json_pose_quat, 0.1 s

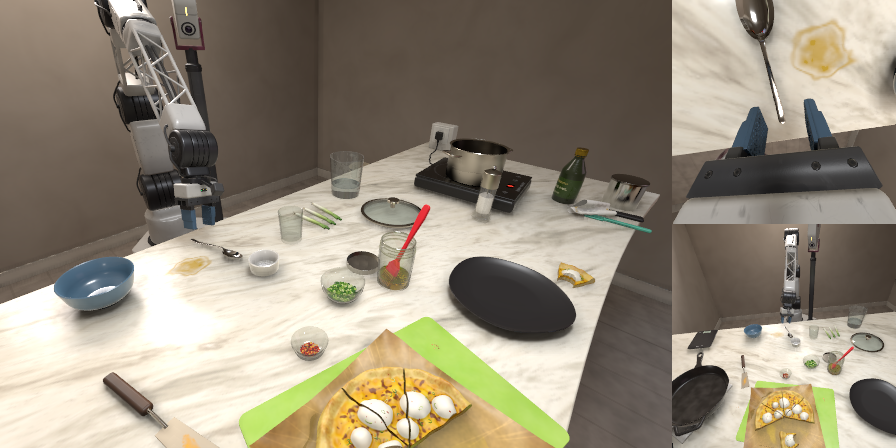R 570 336 70, 29 1 -96, 80 -54 24, 47. Camera 1360 640 508, -87 6 -49, 5 100 3
{"arm": {"position": [0.570, 0.336, 0.070], "rotation": [0.066, 0.869, 0.473, 0.133], "gripper": 0.047}}

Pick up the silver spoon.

{"arm": {"position": [0.574, 0.341, 0.065], "gripper": 0.036}}
